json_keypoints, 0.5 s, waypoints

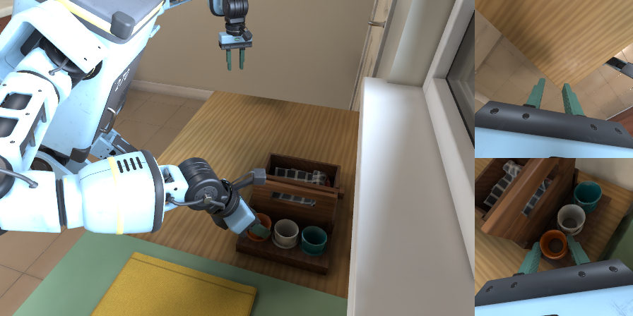R 501 -389 58, 51 30 -81, 52 -85 1, 51. L 396 292 131, 0 -1 -100, -94 -35 1, 35. Base. Camera 497 -852 605, -7 78 -62, 100 8 0
{"right": {"points": [440.1, -425.0, 154.6, 483.1, -359.0, 57.4, 519.7, -419.4, 58.3]}, "left": {"points": [396.4, 293.2, 251.2, 370.2, 282.4, 131.4, 421.6, 301.5, 131.0]}, "base": [0.0, 0.0, 0.000]}

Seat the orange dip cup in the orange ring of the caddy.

{"right": {"points": [436.1, -427.7, 158.6, 474.6, -357.1, 60.4, 517.5, -427.8, 61.2]}, "left": {"points": [397.0, 292.8, 251.2, 370.7, 282.0, 131.4, 422.1, 301.2, 131.0]}, "base": [0.1, 0.0, 0.000]}
